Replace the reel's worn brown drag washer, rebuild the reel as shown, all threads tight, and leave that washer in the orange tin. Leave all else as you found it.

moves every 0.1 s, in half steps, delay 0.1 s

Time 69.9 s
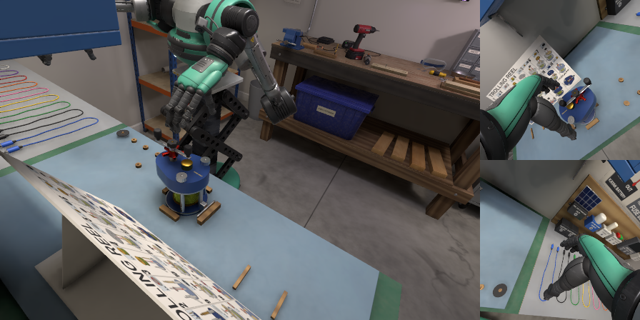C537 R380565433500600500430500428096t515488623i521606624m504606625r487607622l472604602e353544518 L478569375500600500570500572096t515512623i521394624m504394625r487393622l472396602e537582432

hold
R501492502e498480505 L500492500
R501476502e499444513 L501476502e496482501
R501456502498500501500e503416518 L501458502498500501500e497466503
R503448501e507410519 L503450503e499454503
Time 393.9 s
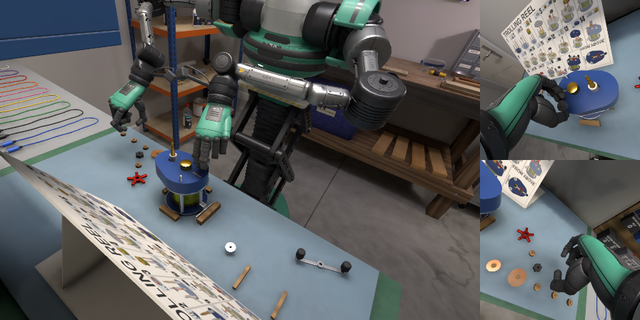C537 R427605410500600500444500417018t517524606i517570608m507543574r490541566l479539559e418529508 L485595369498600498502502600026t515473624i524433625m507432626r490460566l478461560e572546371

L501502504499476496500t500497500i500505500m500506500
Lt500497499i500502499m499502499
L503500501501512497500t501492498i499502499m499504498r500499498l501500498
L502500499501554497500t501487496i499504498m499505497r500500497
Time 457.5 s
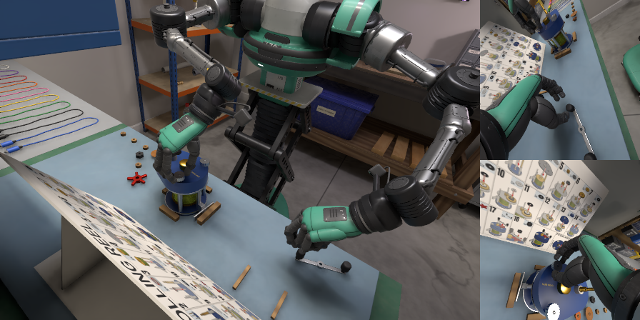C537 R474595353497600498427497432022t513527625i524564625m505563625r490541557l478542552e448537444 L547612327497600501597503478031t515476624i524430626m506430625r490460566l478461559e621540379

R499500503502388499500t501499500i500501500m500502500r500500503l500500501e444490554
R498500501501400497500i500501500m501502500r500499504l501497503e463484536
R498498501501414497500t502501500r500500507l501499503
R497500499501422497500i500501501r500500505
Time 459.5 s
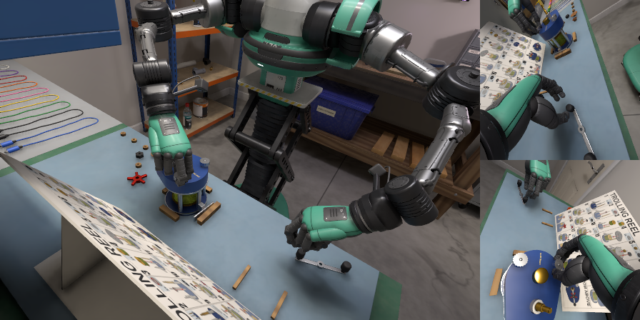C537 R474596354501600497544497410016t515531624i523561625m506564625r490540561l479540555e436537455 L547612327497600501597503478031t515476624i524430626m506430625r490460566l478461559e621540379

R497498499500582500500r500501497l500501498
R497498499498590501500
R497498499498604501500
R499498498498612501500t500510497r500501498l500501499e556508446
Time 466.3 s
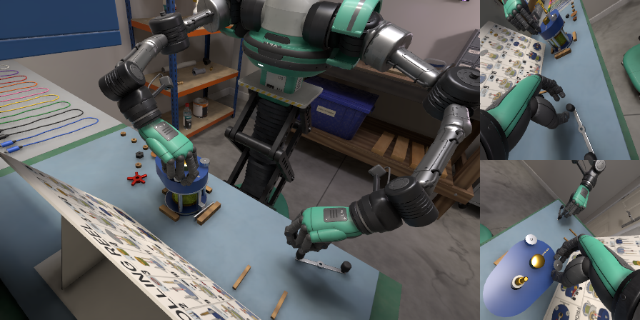C537 R474596353502600499591497459020t515528624i524562626m507563626r490540566l479539559e450542443 L547612327497600501597503478031t515476624i524430626m506430625r490460566l478461559e621540379

R497500499500532500500t501509498i499496498m500497498r500500497l500500498e463498527
R497500499501570502500t501512497i499495498m499495498
R498500501499586503500r500500497l501500497
R500498500498584501500t502511497i499492498m500496499r500500497
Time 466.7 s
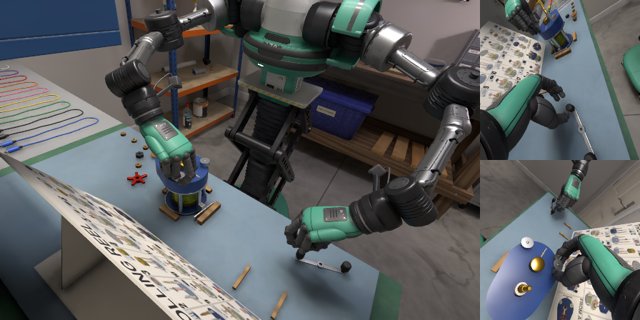C537 R473596353501600499579498438016t514530624i524562625m506561624r490540564l479539558e443542449 L547612327497600501597503478031t515476624i524430626m506430625r490460566l478461559e621540379

R500498500497580499500r500500497l501501498
R502498499499580498500r500500497l500500498
R502500499500580500500r500500497l500500498
R502498499500582500500
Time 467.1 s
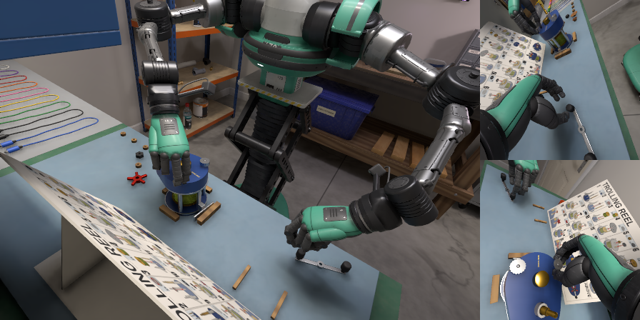C537 R474596354500600498530498405015t514530624i524561625m506560624r490540560l479540555e435537455 L547612327497600501597503478031t515476624i524430626m506430625r490460566l478461559e621540379

R502498499500592500500t504512497r500501498l500501498
R501498497498606501500
R501498497499612503500
R501498497501614502500r499501499l500501498
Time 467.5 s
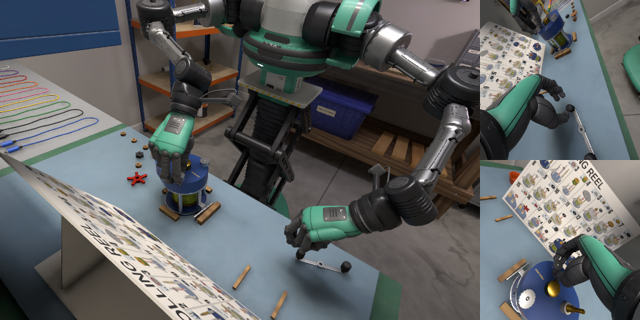C537 R474596354499600498464498407016t513530624i524561625m506560624r491541558l479540553e439537451 L547612327497600501597503478031t515476624i524430626m506430625r490460566l478461559e621540379

R501498497501616502500e594508433
R501498497501614502500t504511497i499495498
R502498499503582501500t502505499i499498499m500499499l500500501
R502498499503538501500t501500500i500501500m500501500r501499501
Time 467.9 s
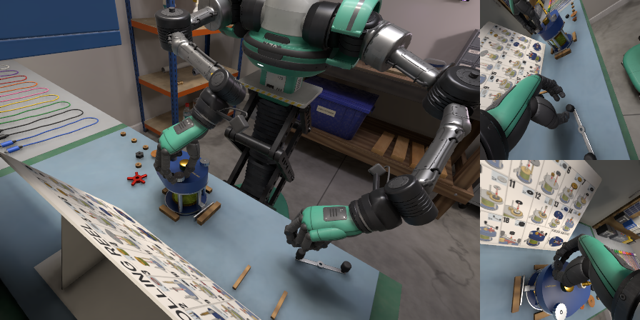C537 R473596353498600498411497454016t513529624i524560625m506560624r490541557l478541551e457539438 L547612327497600501597503478031t515476624i524430626m506430625r490460566l478461559e621540379

R500498500t501499500i500501500
Rt502499500i500502500m500501500
Rt502498500i500503500m500502500
Rt502498500i500504500m500503500
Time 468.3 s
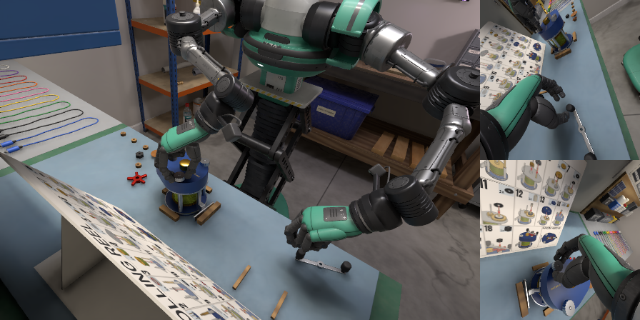C537 R473596353497600499402497479020t512527624i524562625m506562625r491540558l478541552e463540435 L547612327497600501597503478031t515476624i524430626m506430625r490460566l478461559e621540379

Rt501498500
Rt501499500i500503500m500503500r500500501l500499501
Rt501501500m500503500r500499502l501499504
R500500504r499501505l500500503
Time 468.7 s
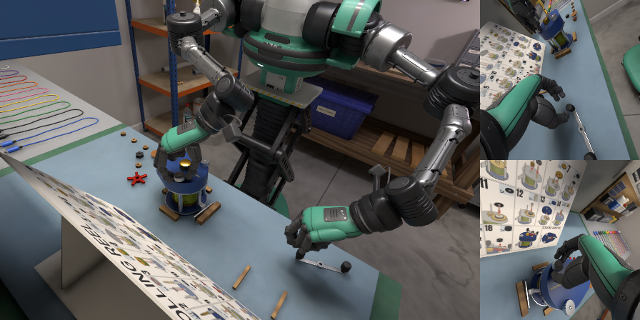C537 R473596353497600500402497479025t514525624i524566625m506565625r491540558l478541552e463540435 L547612327497600501597503478031t515476624i524430626m506430625r490460566l478461559e621540379

Rr499500504l500500503
Rr500499503l500500503
Rt501500500r500500502l500500502
Ri500501500r500500502l500500502
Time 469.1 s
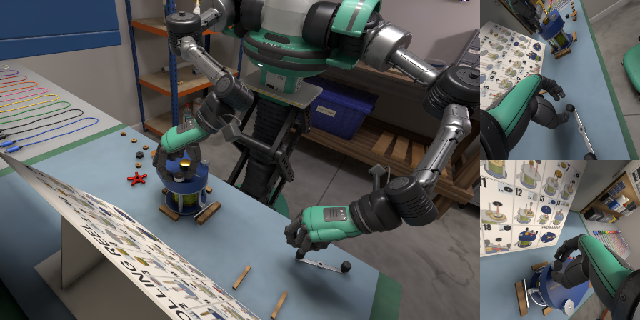C537 R473596354497600500402497479026t514526624i524567625m506567625r490540563l478540557e462540436 L547612327497600501597503478031t515476624i524430626m506430625r490460566l478461559e621540379

R500498500500486500500r500500502
R499496498499444498500r500500502
R499494498499406498500l501499501e408484549
R499494503499388498500
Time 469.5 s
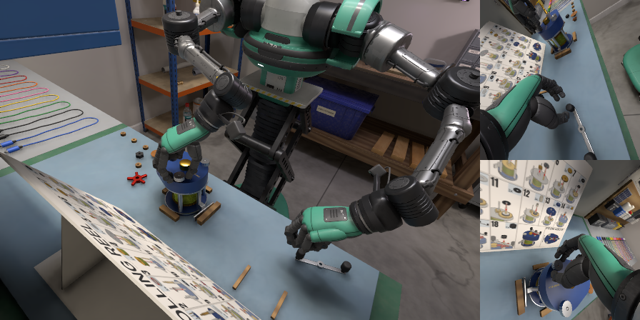C537 R474596353497600499407497462026t515526624i524568625m506567625r490540565l478540559e457540438 L547612327497600501597503478031t515476624i524430626m506430625r490460566l478461559e621540379

R499494503499386498500
R499496503499386498500e430490562
R500498500499390498500
R500498500499402498500e468484532
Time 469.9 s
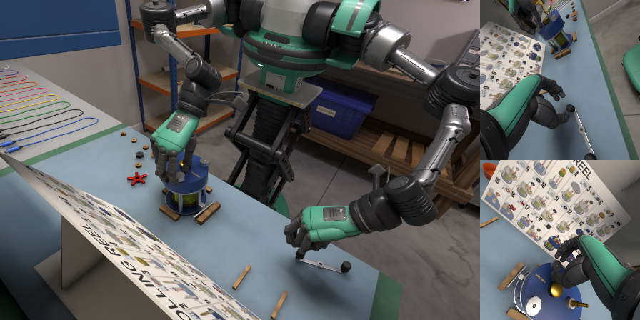C537 R474595354499600498455498411026t515526624i524568625m506567625r490540566l479539559e439537451 L547612327497600501597503478031t515476624i524430626m506430625r490460566l478461559e621540379

R498500501499414498500
R497498499499420498500
R500500500499422498500
R500500500499422498500
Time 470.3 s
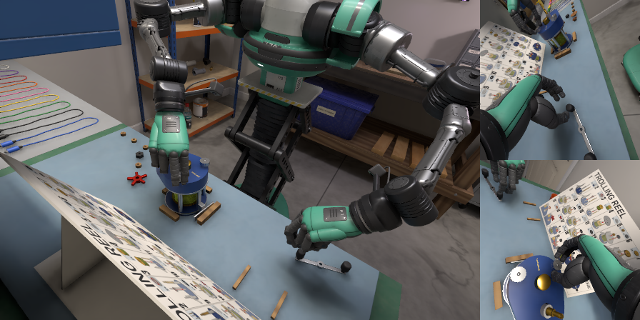C537 R474595354500600498523499403026t515526624i524568625m506567625r490540566l479539559e435536455 L547612327497600501597503478031t515476624i524430626m506430625r490460566l478461559e621540379

R500504500501420497500
R499504498499414498500
R502504499499414498500t500502500i500499500m500499500
R503502501499442498500t500504500i500496500m500496500
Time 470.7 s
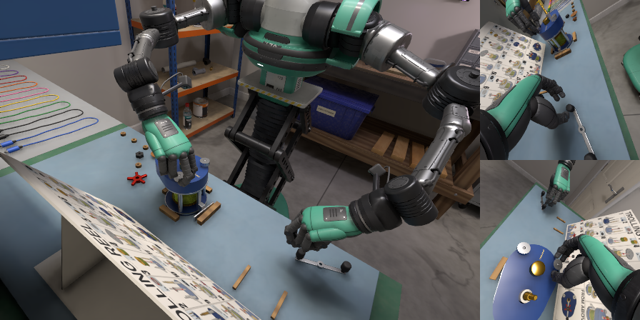C537 R473595354501600499573498432026t515526624i524568625m506567625r490540566l479539559e443541449 L547612327497600501597503478031t515476624i524430626m506430625r490460566l478461559e621540379

Rt500504500
Rt500499500i500496500m500496500
R498500501500504500500i500496500m500497500
R499500498501534502500t500504499i499500500m499500500e463496527
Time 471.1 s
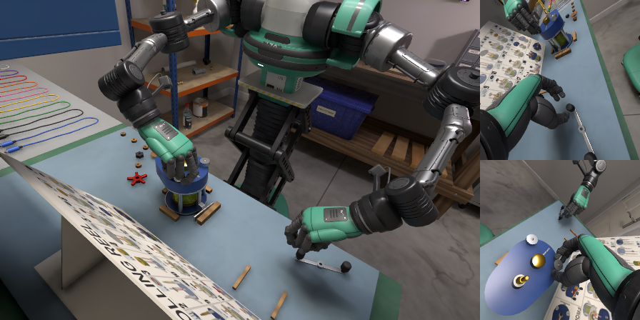C537 R474596354503600499591497460020t515528624i524564625m506563625r490540566l479539559e450541443 L547612327497600501597503478031t515476624i524430626m506430625r490460566l478461559e621540379

R497502499501568504500t501509498i499499499m500499499r500500498l500500498
R499500503499584503500t501512498i499498499m500498499r500500497
R501498502497582499500t501511498i500496499m500497499r500500497l501500497
R503498501497578499500t502510497i499495498m500496498r500500497
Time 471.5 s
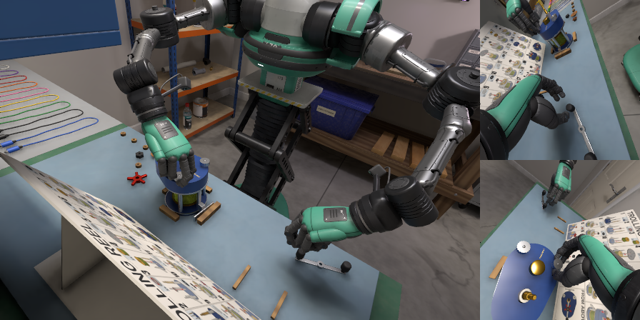C537 R473596353500600499568499427018t514530624i523564625m506562624r490540564l479540558e440540451 L547612327497600501597503478031t515476624i524430626m506430625r490460566l478461559e621540379

R504500500500578500500t502511497i499493498m500494498r500500497l501500498e482482516
R502500499500580500500t503511497r500500497l500500498e494500507
R502498499498584501500r500500497l500500498
R502498499498594501500
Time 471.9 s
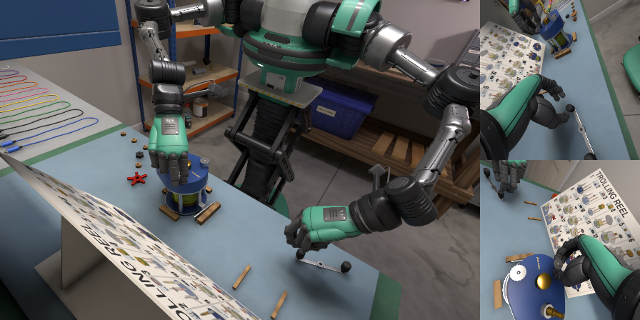C537 R473596354500600499517499401016t513531624i523563625m506562624r490540561l479540555e435537455 L547612327497600501597503478031t515476624i524430626m506430625r490460566l478461559e621540379

R501498497498606501500r500501497l500501498
R501498497498612501500
R501498497499614503500e576508436
R501498497501614502500t504512497r499501499l500501498
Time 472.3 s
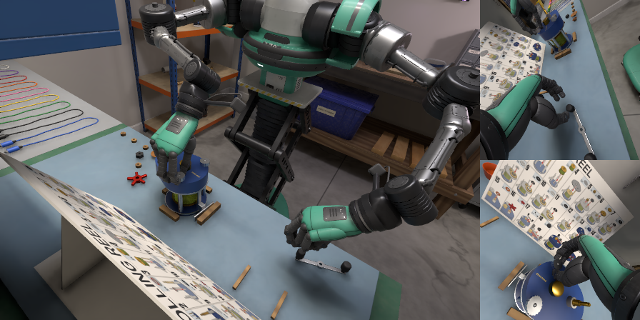C537 R473596354500600498455498411016t514531624i523562625m506561624r491540558l479540553e442539449 L547612327497600501597503478031t515476624i524430626m506430625r490460566l478461559e621540379

R501498497501614502500t504511497i499496499m500496499l500501499
R501498497503582503500t502505499i500498500m500498500
R500498500503536503500t500501500i500501500m500501500r501499501l500499501
R499496498501476502500t500499500i500501500e478490509
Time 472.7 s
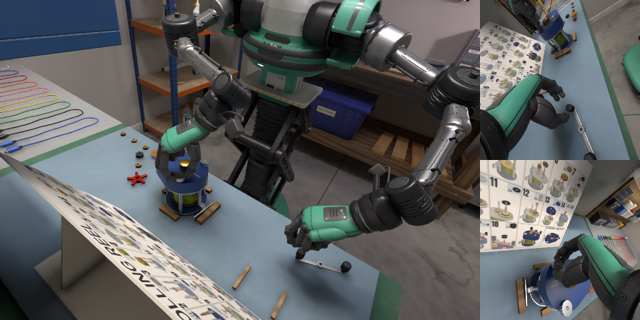C537 R474596354498600498404498470017t513530624i523562625m506561625r490541557l478541551e461541437 L547612327497600501597503478031t515476624i524430626m506430625r490460566l478461559e621540379

R497494499500424500500t501499500i500502500m500501499
R496492501502396499500t501499500i500503500m500502500
R497494503502388499500t501499500i500502500m500502500e409486564
R499498503500386500500t500499499
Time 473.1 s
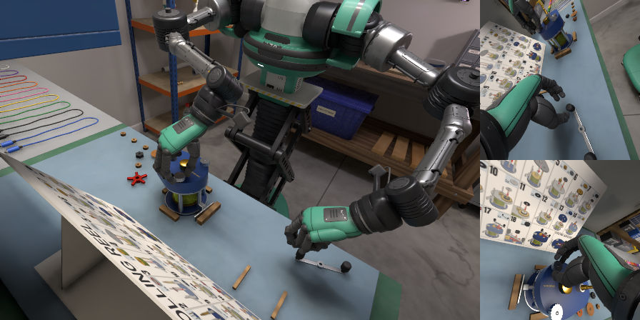C537 R474595353498600498423497437022t513527625i523564625m506563625r491540558l478540552e449539443 L547612327497600501597503478031t515476624i524430626m506430625r490460566l478461559e621540379

R501498502500386500500t500500499
R499500503501394497500e457486543
R498498501501408497500t501500500i500501500m500502500r500499502l500500502
R496498500499416498500
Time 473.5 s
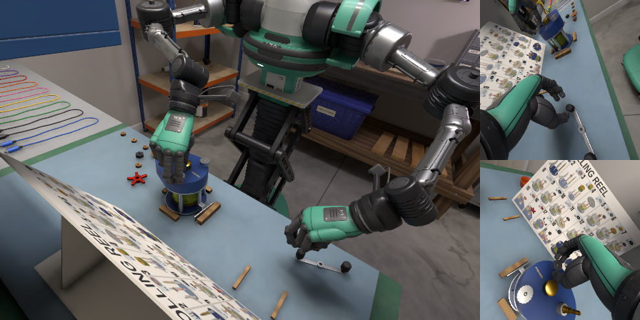C537 R474595354499600498493498400023t514526624i523565625m506565625r491540558l478540552e437537454 L547612327497600501597503478031t515476624i524430626m506430625r490460566l478461559e621540379

R497500499499420498500i500502500m500502500r499500505l501498503
R497502499499420498500l501498503
R499502498501420497500l501499503
R500504500501416497500r500500502
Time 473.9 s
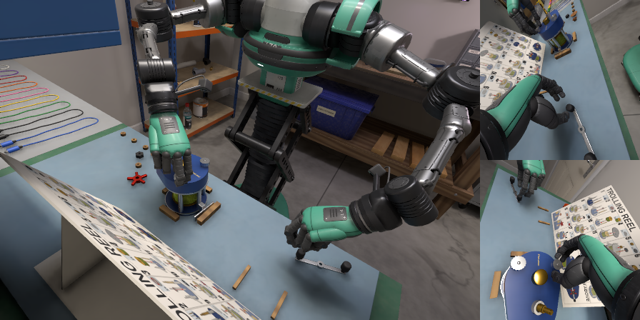C537 R473595354500600498551498414026t514526624i523567625m506567625r490539562l479539556e437539454 L547612327497600501597503478031t515476624i524430626m506430625r490460566l478461559e621540379

R500504500499412498500t501500501r500500502l500500502
R503504501499430498500t501504501i500497501m500496501r500501503l500500502
R505502502499464498500r500501502
Rt500506500i500496500m500495500
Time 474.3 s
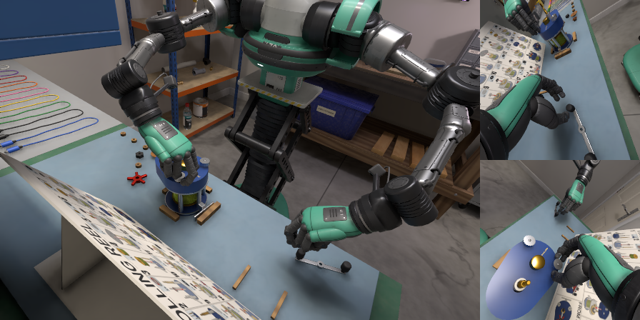C537 R474596353503600499590497456025t515527625i523567625m506566625r490540565l479539559e449542444 L547612327497600501597503478031t515476624i524430626m506430625r490460566l478461559e621540379

Rt500503499i500499499m500499499
R497502499501520502500t501507498i500498499m500498499r500500499l500501499e476496516
R499502498501556502500t501511497i500496499m500496498r500500497l500500498
R498500501501582502500t501513497i500495499m499495498l501500497
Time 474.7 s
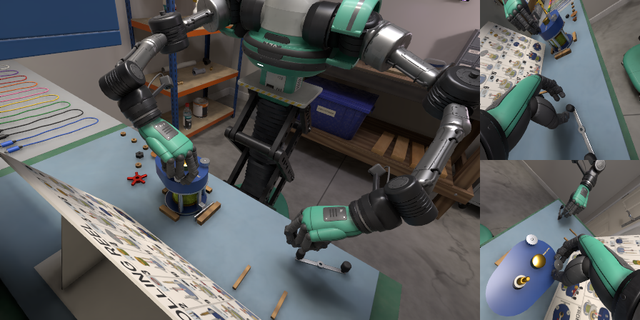C537 R474596354502600499589498455019t515529625i523563625m506563625r490540566l479539559e448542444 L547612327497600501597503478031t515476624i524430626m506430625r490460566l478461559e621540379

R500500500498586501500t502513497i499495499m499494498r500500497l501501497
R500500500498582501500i499494499m500493498r500500497l501501497
R500500500497578499500r500500497
R499500498497578499500i499494498r500500497l500500498
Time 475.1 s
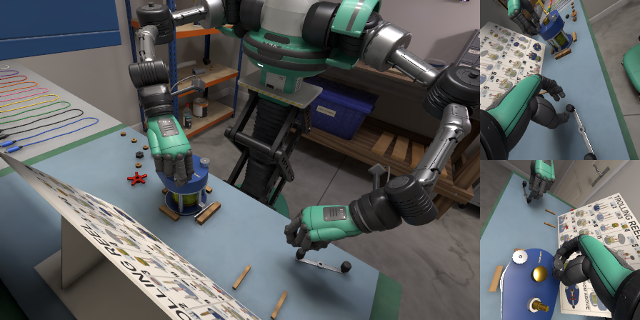C537 R473596354501600499555498416016t514531624i524563625m506562625r490540562l479540556e437539454 L547612327497600501597503478031t515476624i524430626m506430625r490460566l478461559e621540379

R502500499500578500500r500500497l500500498
R499500498500584500500
R499500498500598500500t503512496r500501498l500501498
R501500497498608501500
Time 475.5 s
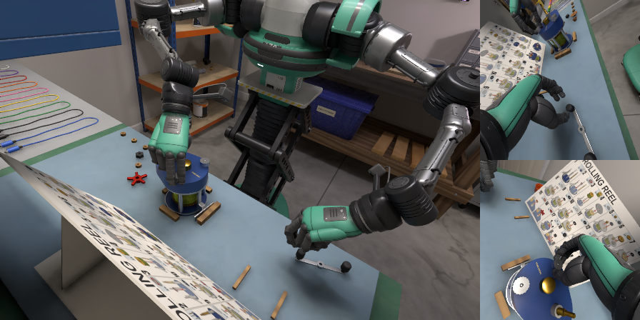C537 R474596354500600498501498400016t514531624i524562625m507562625r491540559l479540553e436535454 L547612327497600501597503478031t515476624i524430626m506430625r490460566l478461559e621540379

R501500497499614503500e567508441
R499498498501616502500t504513497r499501499l500501499
R499498498501616502500
R500500500501602502500t503509498i499497499m500497498e598508444
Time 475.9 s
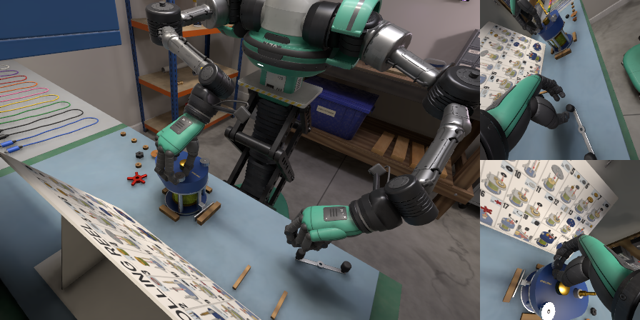C537 R474596354499600498423498436016t513530624i524561625m507561625r490541557l479541551e449537443 L547612327497600501597503478031t515476624i524430626m506430625r490460566l478461559e621540379

R500500500503560501500t501503499i500499500m500499500r501500500l500499500
Rt501500500i500501500m500501500r501499501l500499501
Rt501499500i500502500m500501500
Rt501499500i500503500m500502500
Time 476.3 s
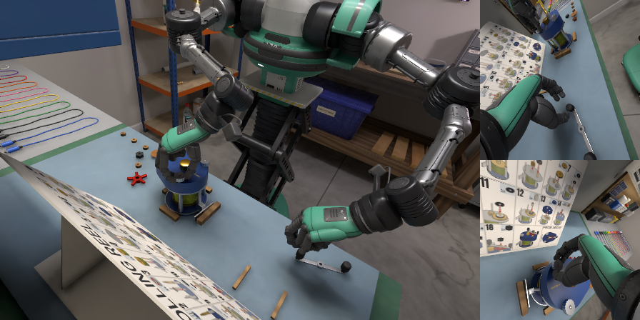C537 R473596353498600499402497478018t512529624i524561625m507562625r491541557l478541551e462538436 L547612327497600501597503478031t515476624i524430626m506430625r490460566l478461559e621540379

Rt501498500i500503500m500503500
Rt501498500m500503500
R500500500500500500500
Rt502498499i500501500
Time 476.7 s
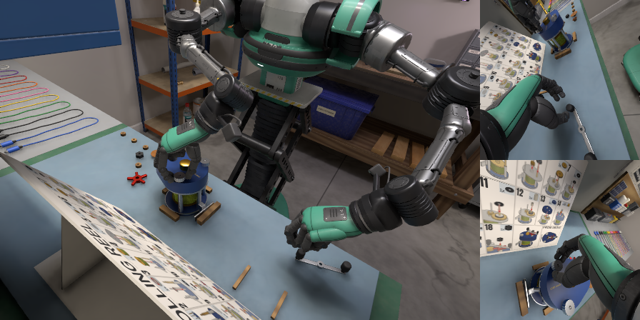C537 R473596353498600500402497478024t513526624i524565625m507566625r491541558l478541552e462538435 L547612327497600501597503478031t515476624i524430626m506430625r490460566l478461559e621540379

hold
Rm500501500r500500501
Rt500501501i500501501r500499502l501499504
Rt500501501i500502501m500501500r499501505l500499503
Rr499500504
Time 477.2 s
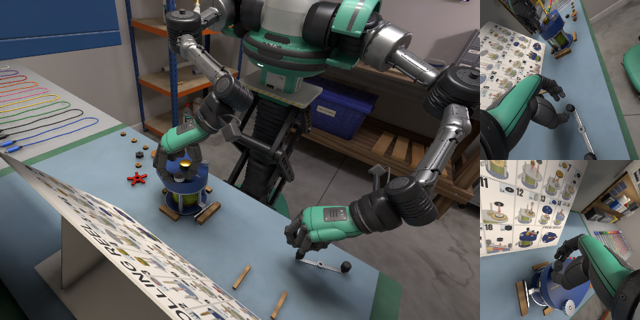C537 R473596353498600499402497478026t514525623i524566625m507567625r491541558l478541552e462538435 L547612327497600501597503478031t515476624i524430626m506430625r490460566l478461559e621540379

Rt501501500r500500504l500500502
R500496500500468500500r500500502
R500494500500422500500r500500502
R497492503500396500500r500500502l500500502e402484558
